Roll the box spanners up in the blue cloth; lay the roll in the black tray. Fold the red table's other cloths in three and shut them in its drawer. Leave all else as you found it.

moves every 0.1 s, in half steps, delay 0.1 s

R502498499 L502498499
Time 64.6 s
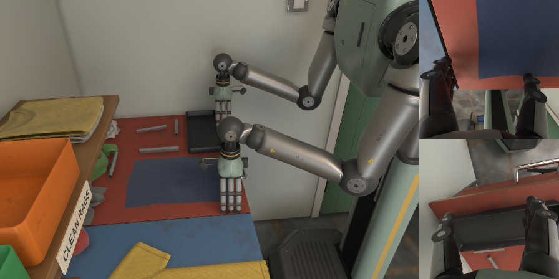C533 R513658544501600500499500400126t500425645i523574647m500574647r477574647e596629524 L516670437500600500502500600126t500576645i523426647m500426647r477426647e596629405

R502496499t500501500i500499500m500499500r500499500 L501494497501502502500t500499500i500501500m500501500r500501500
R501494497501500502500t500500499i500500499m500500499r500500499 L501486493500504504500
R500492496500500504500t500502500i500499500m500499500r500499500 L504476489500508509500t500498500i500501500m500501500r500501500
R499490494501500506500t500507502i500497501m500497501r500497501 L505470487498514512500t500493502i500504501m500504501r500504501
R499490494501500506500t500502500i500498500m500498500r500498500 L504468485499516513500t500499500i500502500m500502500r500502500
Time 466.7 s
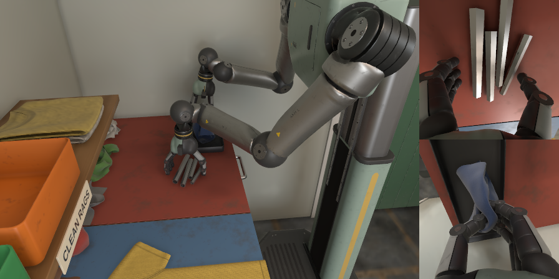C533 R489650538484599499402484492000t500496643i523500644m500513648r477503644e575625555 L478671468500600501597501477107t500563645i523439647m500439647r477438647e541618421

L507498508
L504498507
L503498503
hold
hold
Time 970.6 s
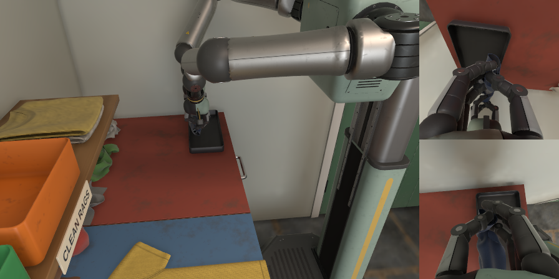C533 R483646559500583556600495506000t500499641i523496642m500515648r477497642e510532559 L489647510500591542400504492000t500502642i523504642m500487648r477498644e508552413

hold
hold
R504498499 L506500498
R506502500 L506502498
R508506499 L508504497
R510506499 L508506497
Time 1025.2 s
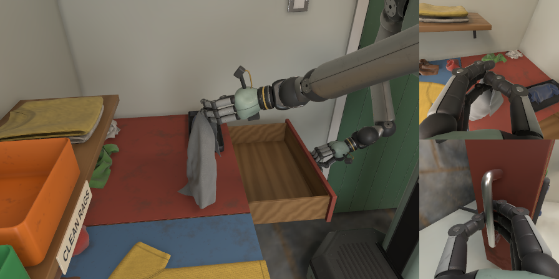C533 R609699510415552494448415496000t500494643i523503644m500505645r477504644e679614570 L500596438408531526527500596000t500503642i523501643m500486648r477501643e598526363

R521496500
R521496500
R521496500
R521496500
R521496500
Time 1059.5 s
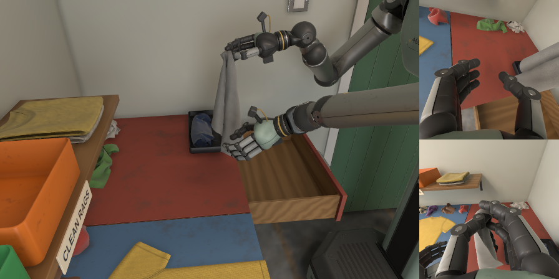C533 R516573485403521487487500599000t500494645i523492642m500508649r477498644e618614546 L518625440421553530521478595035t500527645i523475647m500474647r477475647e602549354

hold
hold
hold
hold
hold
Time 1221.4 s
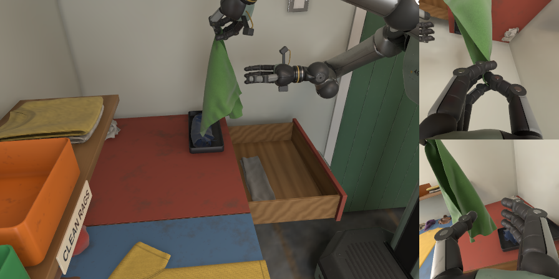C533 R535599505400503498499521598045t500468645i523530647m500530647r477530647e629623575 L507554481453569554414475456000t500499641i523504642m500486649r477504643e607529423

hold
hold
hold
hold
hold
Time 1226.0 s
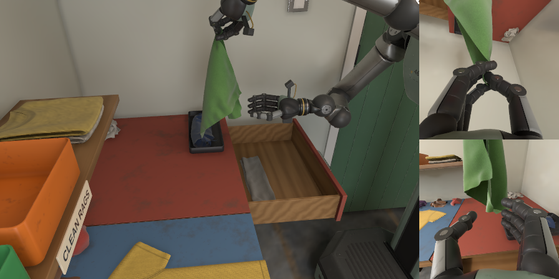C533 R537621484400504498498500600045t500468645i523530647m500530647r477530647e636642550 L507554481452569554414475456000t500499641i523504642m500486649r477504643e607529423

R477498499r500499500
R475498500t500502500i500498500m500498500r500498500
R474498498t500504499
R472498499t500502500m500498500
R472498499t500503500i500498500r500499500e480486504
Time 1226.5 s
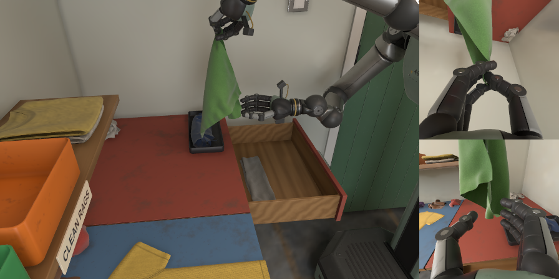C533 R529621484400504498498501600040t500470645i523529647m500529647r477529647e632640550 L507554481452569554414475456000t500499641i523504642m500486649r477504643e607529423

R474498498t500506499i500496499m500496499r500497499
R477498499t500501500i500499500m500499500r500499500
R482498497t500499500r500499500
R491498499
hold
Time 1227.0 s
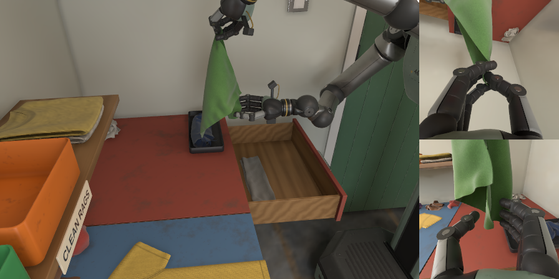C533 R523621484400504498498501600037t500472645i523527647m500527647r477527646e629638550 L507554481452569554414475456000t500499641i523504642m500486649r477504643e608529424

hold
Rt500501500i500499500m500499500r500499500
Rt500503500i500498500m500498500
Rt500501500
Ri500499500m500499500
Rt500506498i500496499m500496499r500496499
Rt500501500i500499500m500498500r500499500
Rt500502500i500499500
Rt500507498i500496499m500496499r500497499
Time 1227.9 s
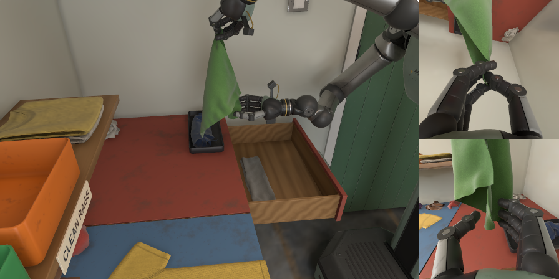C533 R523621484400504498498500600030t500475644i523524646m500523646r477525646e629638550 L507554481452569554414475456000t500499641i523504642m500486649r477504643e608529424

Rt500501500i500498500m500499500r500498500
Ri500499500m500499500r500499500
Rt500505500i500497500m500497500r500497500
Rt500499501i500499500m500499500r500499500
Rt500502500i500498500m500498500r500499500
Rt500498501i500501501m500501501r500499501
Rt500500501i500500501m500499501r500500501
Ri500498500m500498500r500497500
Rt500504499m500497499r500498499
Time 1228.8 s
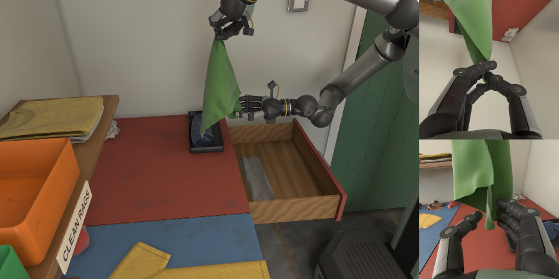C533 R523621484400504498498500600024t500478645i523521647m500520647r477522647e629638550 L507554481452569554414475456000t500499641i523504642m500486649r477504643e608529424

Rt500501500m500499500r500499500
Rt500502500m500499500r500499500
R504498499501500502500t500507498i500496499m500496499r500497499
Rt500502500i500497500m500497500r500498500
Rt500502500i500499500m500499500r500499500
Rt500507498i500497499m500496499r500496499
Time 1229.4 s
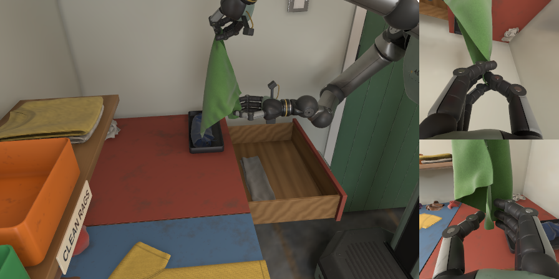C533 R523621484400503498498500600015t500483644i523517646m500516646r477518646e629638550 L507554481452569554414475456000t500499641i523504642m500486649r477504643e608529424

Rt500499501i500500501m500500501r500499501
Rt500501500i500499500m500499500r500499500
Rt500506498i500496499m500496499r500497499
Rt500500501i500498500m500498500r500498500
Rt500501500i500499500m500499500r500499500
Rt500506498i500497499m500496499r500497499
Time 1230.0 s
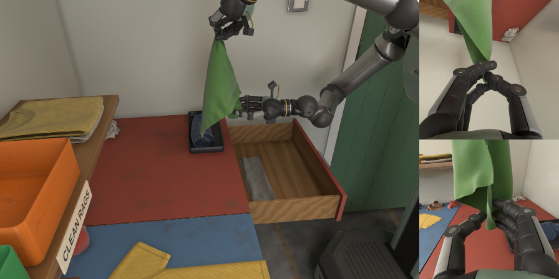C533 R523621484400503498498500600007t500488643i523514646m500513646r477515645e629638550 L507554481452569554414475456000t500499641i523504642m500486649r477504643e608529424

R501498497t500514493i500492497m500492497r500492497
Rt500516493i500491497m500491497r500491497
hold
Ri500496499m500492497
Ri500497500m500490497r500497500
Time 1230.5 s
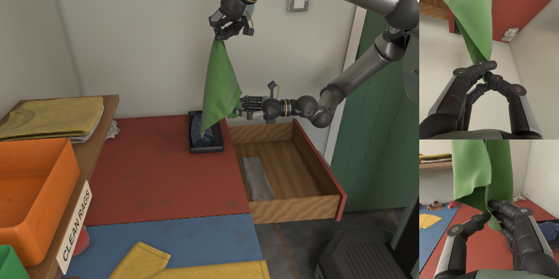C533 R523621484400503498498500600000t500495641i523506643m500512646r477507643e629638550 L507554481452569554414475456000t500499641i523504642m500486649r477504643e608529424

Rt500509496
hold
Rt500510495i500498499m500488496r500498500
hold
Rr500498500
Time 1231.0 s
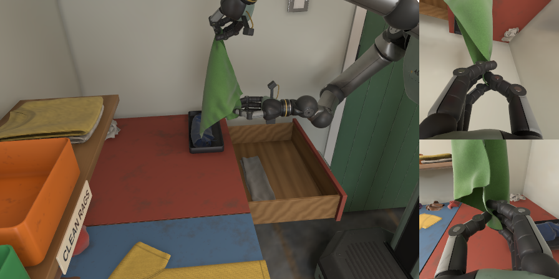C533 R523621484400503498498500600000t500496641i523503643m500513647r477504643e629638550 L507554481452569554414475456000t500499641i523504642m500486649r477504643e608529424

Rt500510495i500498500
hold
Rm500487495
Rm500486495
Rt500510495
hold
Rr500499500
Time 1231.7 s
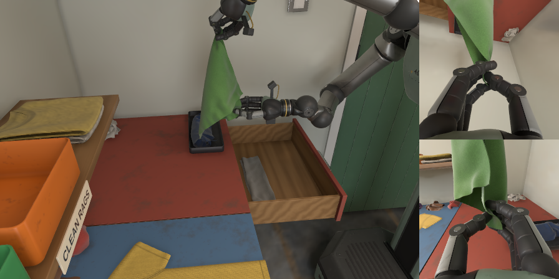C533 R523621484400503498498500600000t500497641i523502643m500513647r477503643e629638550 L507554481452569554414475456000t500499641i523504642m500486649r477504643e608529424

Ri500498500m500485495
Rt500510495
hold
Rt500511494i500498499r500499499
Rm500484494
hold
Rr500499500
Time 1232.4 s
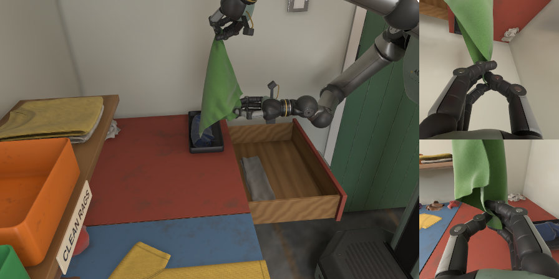C533 R523621484400503498498500600000t500497642i523500643m500513648r477501643e629638550 L507554481452569554414475456000t500499641i523504642m500486649r477504643e608529424

hold
hold
hold
hold
Re499492503 Le500496506
Le504490513
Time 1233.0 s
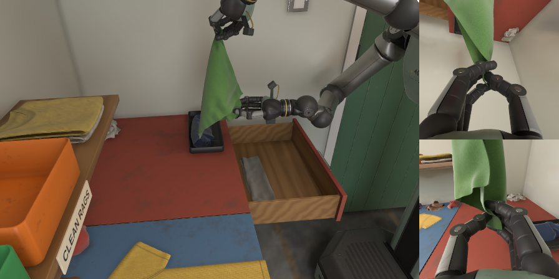C533 R523621484400503498498500600000t500497642i523500643m500513648r477501643e629638550 L507554481452569554414475456000t500499641i523504642m500486649r477504643e608529424

L508498498e505490515
Le502498514
L505498496e502502512
Le501504510
hold
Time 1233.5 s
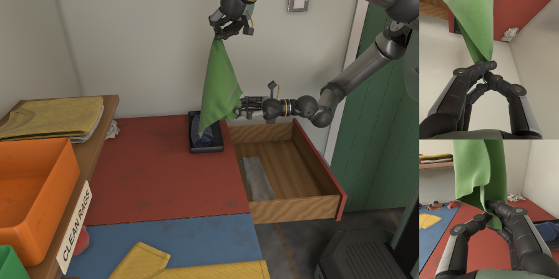C533 R523621484400503498498500600000t500497642i523500643m500513648r477501643e630636550 L507554481452569554414475456000t500499641i523504642m500486649r477504643e609526428

hold
Le497502497
hold
hold
hold
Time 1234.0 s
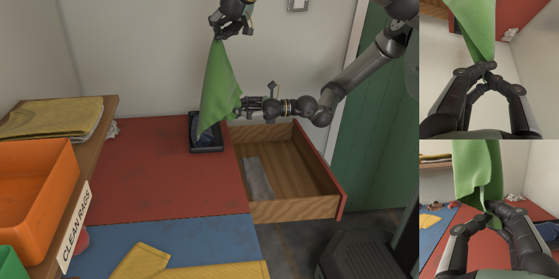C533 R523621484400503498498500600000t500497642i523500643m500513648r477501643e630636550 L506554481453570554414475456000t500499641i523504642m500486649r477504643e610525430

hold
hold
Re513512489
Re533528472
Re545536462
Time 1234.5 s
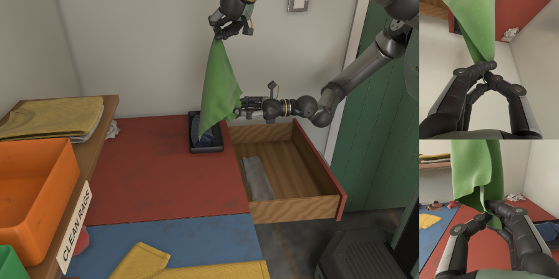C533 R523621484400503498498500600000t500497642i523500643m500513648r477501643e631637549 L506554482453570554414475456000t500499641i523504642m500486649r477504643e610525430

Re547536455
Re547534451
Re548530447
Re541522451
hold
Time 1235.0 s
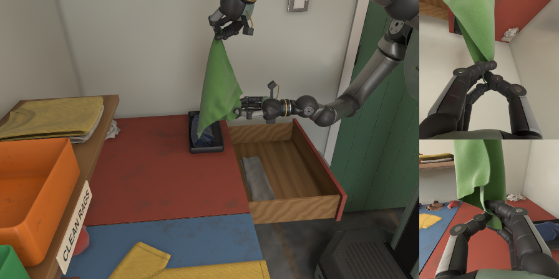C533 R523621484400504498498500600000t500497642i523500643m500513648r477501643e644646537 L507554481453570554414475456000t500499641i523504642m500486649r477504643e610525430

hold
R503498501
hold
hold
hold
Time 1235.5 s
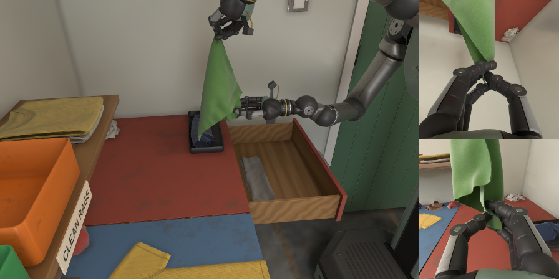C533 R523621484400504498498500600000t500497642i523500643m500513648r477501643e647647534 L507554481453570554414475456000t500499641i523504642m500486649r477504643e610525430

hold
hold
hold
hold
hold
hold
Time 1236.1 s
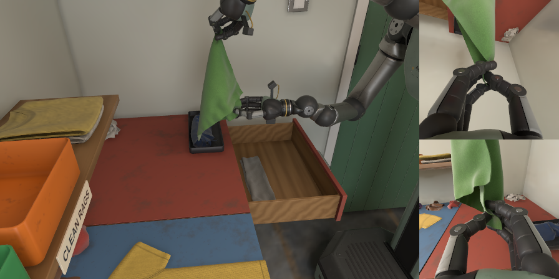C533 R523621484400503498498500600000t500497642i523500643m500513648r477501643e647647534 L507554481453570554414475456000t500499641i523504642m500486649r477504643e610525430

hold
hold
hold
hold
hold
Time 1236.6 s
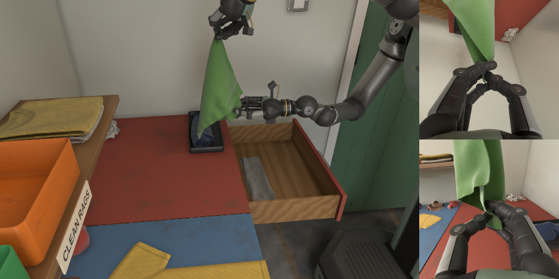C533 R523621484400503498498500600000t500497642i523500643m500513648r477501643e647647534 L507554481453570554414475456000t500499641i523504642m500486649r477504643e610525430

R502498499502500499500
R503496501504500499500
R504492505506500500500
R506490511511500501500
R504490513512498498500
R504490513514498498500
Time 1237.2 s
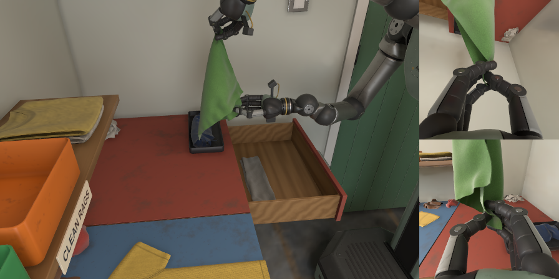C533 R524620486400504498498494600000t500497642i523500643m500513648r477501643e646647537 L507554481453570554414475456000t500499641i523504642m500486649r477504643e610525430

R505486515515500499500
R505486515515500499500
R505488515515500499500
R504488513515498499500t500511494
R504490511514498498500
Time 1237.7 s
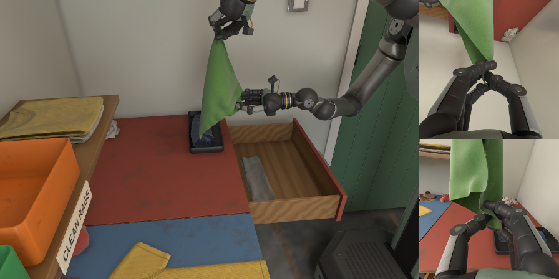C533 R524617490400506498497481598000t500497642i523499643m500513648r477501643e646646542 L507554481453570554414475456000t500499641i523504642m500486649r477504643e610525430

R504490511512500498500
R505492509508500499500
R503494503
Rt500511494
hold
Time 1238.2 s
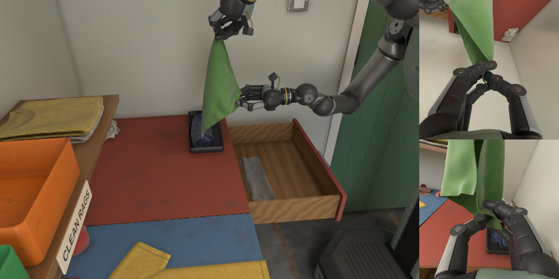C533 R525616493400507497496474596000t500497642i523499643m500513648r477501643e645645544 L507554481453570554414475456000t500499641i523504642m500486649r477504643e610525430

hold
Rm500484494
L505498496
L505496496
L503496495501500502500
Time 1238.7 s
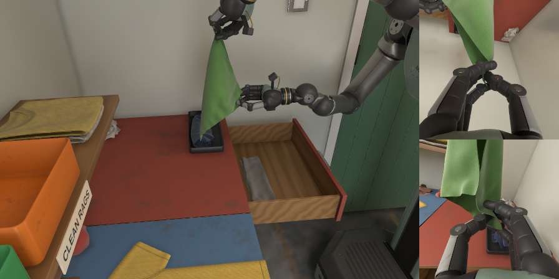C533 R525616493400507497496474596000t500498642i523499643m500513648r477501643e645645544 L506553481453570554414475456000t500499641i523504642m500486649r477504643e609526428

L502494493503502501500e484516471
L502494493503502503500e477524455
L506498492e475528449
L506498487503502501500e480528450
L511502488503504503500e478528444
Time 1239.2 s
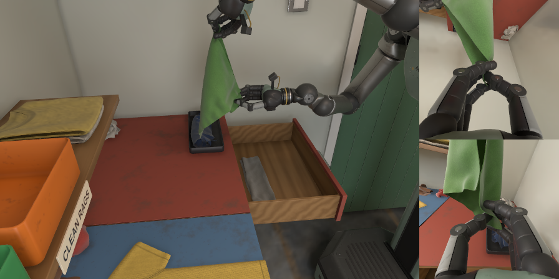C533 R525616493400507497496474596000t500498642i523499643m500513648r477501643e645645544 L506552481452568555414475456000t500499641i523504642m500486649r477504643e605530421

L516508491e481530447
L520512489501504502500e486528452
L522512489e488526458
L522514491e490524463
L520512491500502500500e495518472
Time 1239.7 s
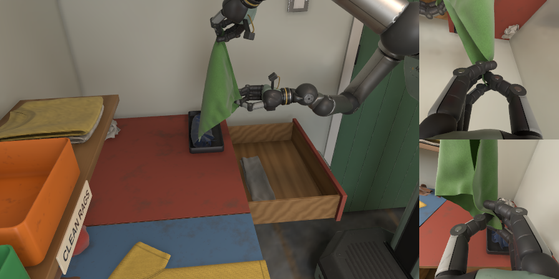C533 R524616492400507497496474596000t500498642i523499643m500513648r477501643e645645544 L509555478452567557413474458000t500499641i523504642m500486649r477504643e600539403

L515510493
L510504497
hold
hold
hold
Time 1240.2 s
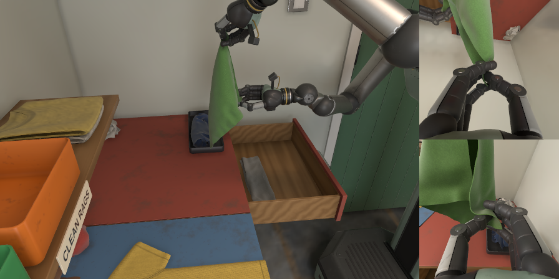C533 R524616492400507497496474596000t500498642i523499643m500514648r477501643e645645544 L511557477453567558413474459000t500499641i523504642m500486649r477504643e600541400

hold
hold
hold
hold
hold
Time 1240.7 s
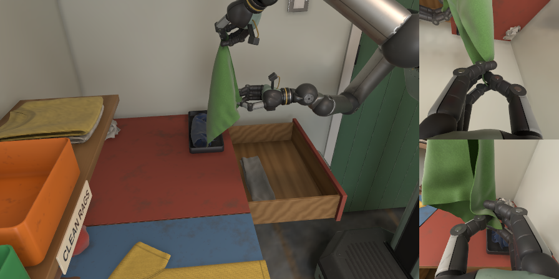C533 R524616492400507497496474596000t500498642i523499643m500514648r477501643e645645544 L511557477453567558413474459000t500499641i523504642m500486649r477504643e600541400

hold
hold
hold
hold
hold
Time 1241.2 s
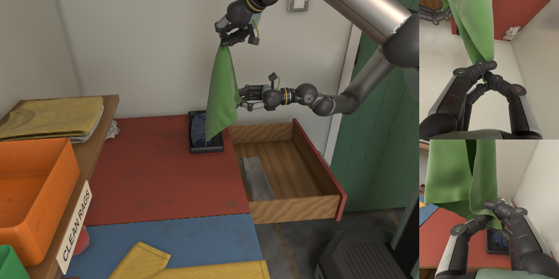C533 R524616492400507497496474596000t500498642i523499643m500514648r477501643e645645544 L511557477453567558413474459000t500499641i523504642m500486649r477504643e600541400

hold
hold
hold
hold
hold
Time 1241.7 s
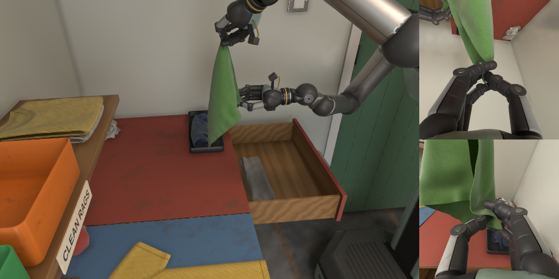C533 R524616492400507497496474596000t500498642i523499643m500514648r477501643e645645544 L511557477453567558413474459000t500499641i523504642m500486649r477504643e600541400

hold
hold
hold
hold
hold
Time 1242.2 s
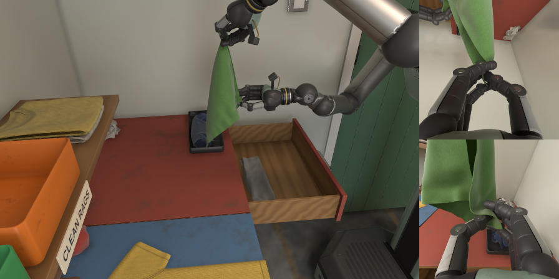C533 R524616492400507497496474596000t500498642i523499643m500514648r477501643e645645544 L511557477453567558413474459000t500499641i523504642m500486649r477504643e600541400

hold
hold
L506500498
hold
R504500499e502490499 L504500499e498496501
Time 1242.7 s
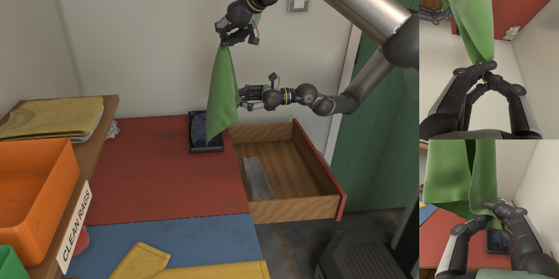C533 R524616492400507497496474596000t500498642i523499643m500514648r477501643e645645544 L511557477453567558413474459000t500499641i523504642m500486649r477504643e600541400

Re506482500 Le497494497
Re507474502 Le494494494
Re508470504 Le493496492
Re509468503 Le495494491
R502500499e509466501 Le494492489
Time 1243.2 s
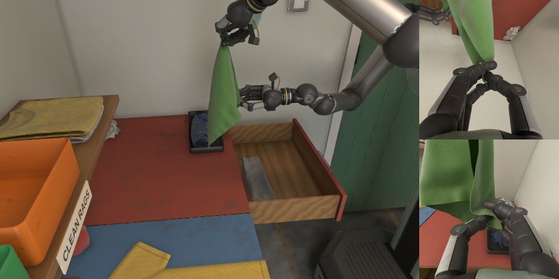C533 R525616492400507497496474596000t500498642i523499643m500514648r477501643e647640545 L511557477453567558413474459000t500499641i523504642m500486649r477504643e599540398

Re509464501 Le495490491
R502498499e508462499 Le497490490
Re508462499 Le495490491
Re506464498 Le496490493
Re504470499 Le497492497
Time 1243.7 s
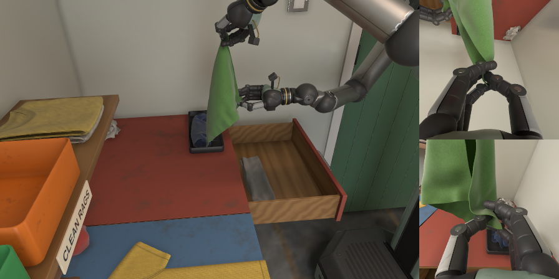C533 R525616492400507498496474596000t500498642i523499643m500514648r477501643e650631545 L511557477453567558413474459000t500499641i523504642m500486649r477504643e598538394

Re501476497 L502498499e497492499
R502496499e499482498 L502496499e498492501
Re499488496
hold
hold
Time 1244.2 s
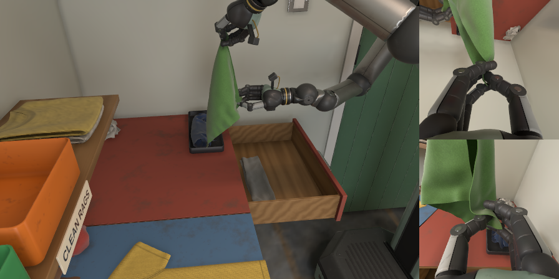C533 R525616492400507497496474596000t500498642i523499643m500514648r477501643e652625545 L511557477453567558413474459000t500499641i523504642m500486649r477504643e597536392

hold
hold
hold
hold
hold
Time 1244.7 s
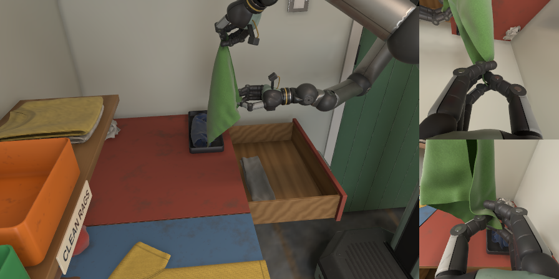C533 R525616492400507497496474596000t500498642i523499643m500514648r477501643e652625545 L511557477453567558413474459000t500499641i523504642m500486649r477504643e597536392

hold
hold
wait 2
R503498501
R504498505504500499500 L507502496
R506498511508500498500 L510506491501502502500
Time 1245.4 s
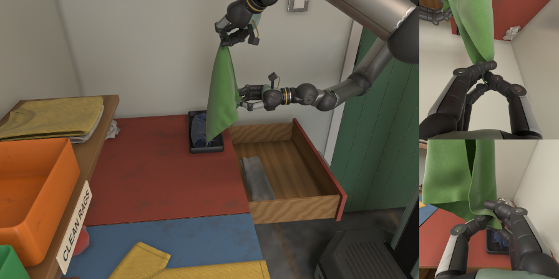C533 R525616493400508498496473596000t500498642i523499643m500514648r477501643e652625546 L512558477453567558413474459000t500499641i523504642m500486649r477504643e597536392

R509500516511500496500 L513510487501504502500
R511500520515498495500 L517512486501504504500
R510500524517498494500 L518514484501504504500
R510498524520498496500 L518516484501506504500
R511500526520498496500 L516516484501506504500
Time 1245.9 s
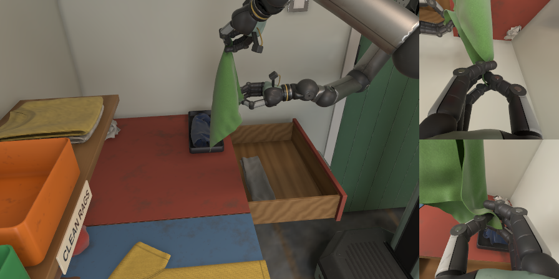C533 R526617498401512498493461592000t500498642i523499643m500514648r477501643e653623551 L515561473453565560412471462000t500499641i523504642m500486649r477504643e598541386

R510498524517498494500 L516518484503504501500
R509498527519498494500 L518518484503504501500
R509496527519496494500e495482535 L518518486501504504500
R510496524517496494500e495482537 L517520486501504504500
R509496522520496496500e496482533 L517520488501506504500
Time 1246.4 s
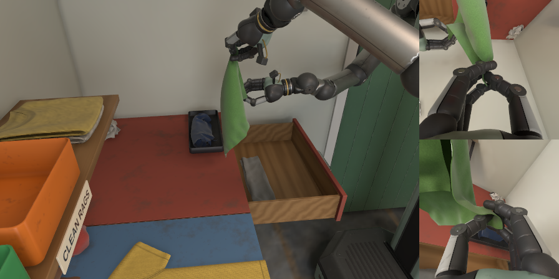C533 R528617505402517498488446583000t500498641i523499643m500514648r477501643e654620560 L519566470454563562411470465000t500499641i523504642m500486649r477504643e600548379

R509494522520496496500 L517520488
R509494522519496494500m500483494 L517520486503504501500
R509494520517498494500 L515520489503504501500
R508496518515498495500 L513516489503504503500
R507496517513498496500t500511494 L511512490
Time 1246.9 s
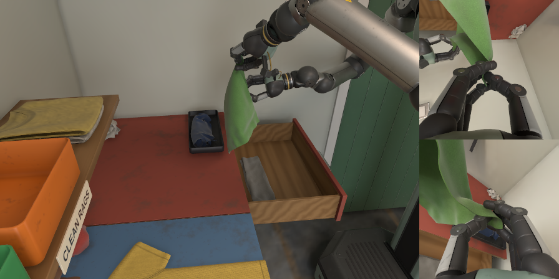C533 R530616512403523498483432572000t500498641i523499643m500513648r477501643e654615569 L523573467455561565411468468000t500499641i523504642m500486649r477504643e604556372

R506496511510498497500i500499500 L510510492501502502500
R504496505
Rr500499500 L506500498
L504498499
R502498499
